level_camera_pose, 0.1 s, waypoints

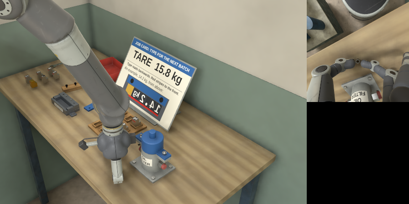R -117 806 791, 0 100 0, -19 0 98, 13, tips 0 -19 158, 30 124 157, 0 18 161, -30 122 159. Base. Camera 818, 0 56 83, 100 0 0
R471701448500600500481500598013t500500500i500500500m500500500r500500500 B500500500

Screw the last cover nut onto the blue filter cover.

R471703448500600500481500598014t500499500r500503497
